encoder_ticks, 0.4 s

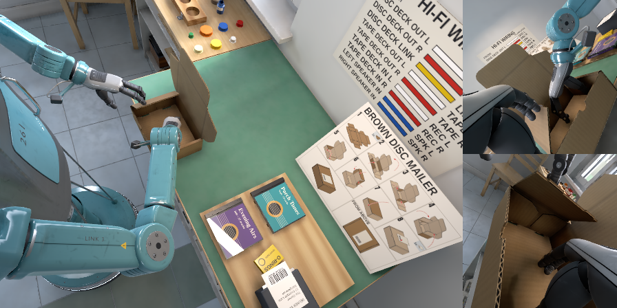R joints 47 22 -74 90 40 -48 10, 441 4 797, 1 0 -100, 55 83 1, 81, tips 11 -1 125, 21 98 126, 4 94 125. L joints 4 50 -48 137 -12 -49 50, 352 125 894, 34 -17 -92, -82 42 -38, 82, tips 15 0 125, 21 -101 124, 4 -94 125. Torso joints 349. Base. Camera 289 -439 1660, 32 32 -89, 87 -47 14
2584,2299,1201,3067,2500,1507,2157,81,11,-1,125,21,98,126,4,94,125,2093,2618,1502,3611,1910,1494,2622,82,15,0,125,21,-101,124,4,-94,125,349,0,0,2048

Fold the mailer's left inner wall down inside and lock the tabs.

2573,2301,1196,3053,2502,1523,2150,87,15,-5,125,21,98,126,4,98,126,2084,2501,1475,3523,1792,1510,2638,86,15,1,124,22,-100,124,4,-95,125,348,0,0,2048
